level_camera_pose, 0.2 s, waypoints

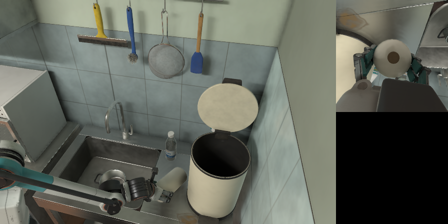R -31 1025 627, 33 82 47, -82 0 57, 89. Camera 1130, 0 65 76, 100 0 0
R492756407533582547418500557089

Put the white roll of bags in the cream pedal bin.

R494751409524590538416500554083
